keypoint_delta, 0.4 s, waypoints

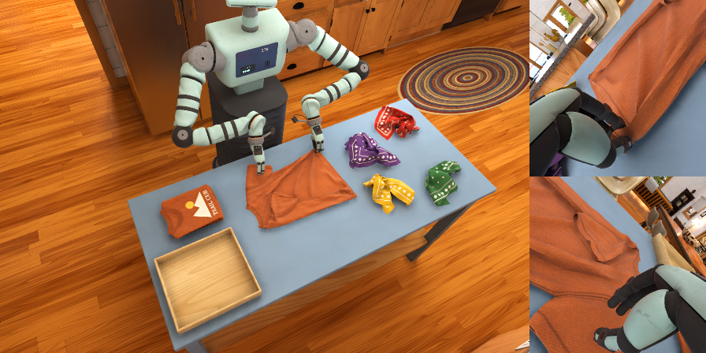R 15 1215 874, 1 100 -9, 11 -9 -99, 26, tips 13 21 104, 18 58 105, 4 60 105. L 268 1238 1006, 6 99 -11, -42 12 90, 0, tips 14 -38 101, 18 -49 105, 3 -45 103. Base. Camera 2098, 2 82 57, 100 -3 0

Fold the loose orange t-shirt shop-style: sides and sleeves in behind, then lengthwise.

R504499528499501503499500494t499499500i500500500m500498501 L500500500t503482490i498517492m500503498 B500500499
